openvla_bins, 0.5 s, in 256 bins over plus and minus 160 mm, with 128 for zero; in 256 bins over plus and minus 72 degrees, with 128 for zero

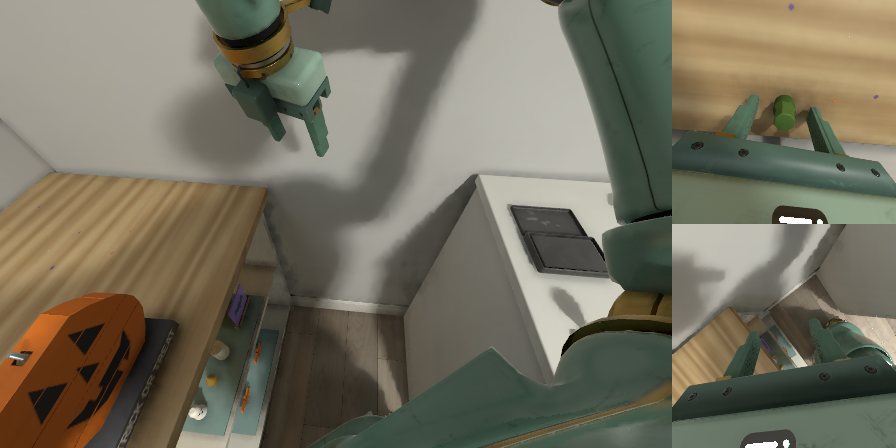R -52 -121 368, 16 37 92, 87 39 -31, 64. L -773 320 301, 1 63 78, -23 76 -61, 63. Base. Camera 456, 0 -63 -78

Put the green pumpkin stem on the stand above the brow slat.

128 128 128 128 128 128 148 129 128 128 128 128 128 39 128 128 128
